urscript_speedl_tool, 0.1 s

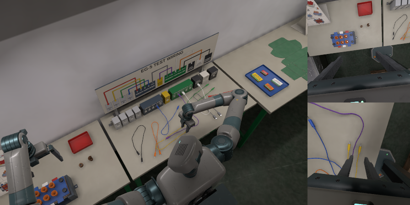R 180 1433 759, 0 100 0, 56 0 -83, 43. L -542 970 329, 0 100 0, 85 0 53, 128. Base. Camera 1513, -3 82 57, 100 4 0

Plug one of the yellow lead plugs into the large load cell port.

speedl(in_tool([0.006, -0.001, 0.021, 0.00, 0.00, 0.00]), a=5) # right
rq_move(170) # right
speedl(in_tool([0.000, 0.000, 0.000, 0.00, 0.00, 0.00]), a=5) # left
rq_move(0) # left
set_base([0.000, 0.000, 0.00])
